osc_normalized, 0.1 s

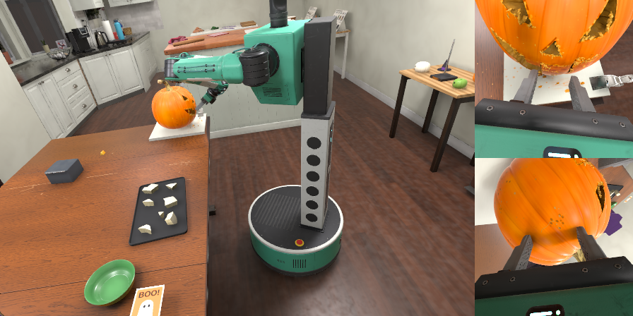R 768 -143 1003, -13 76 -64, -87 23 44, 70. L 604 -84 910, 75 18 -64, 23 -97 0, 50. Base. Camera -326 1177 1489, 42 -73 -54, -90 -42 -12

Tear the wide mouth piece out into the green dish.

[0.000, 0.000, 0.000, 0.000, 0.000, 0.000, -0.27, 0.025, 0.005, -0.023, 0.000, 0.000, 0.000, 0.09, 0.000, 0.000, 0.000]
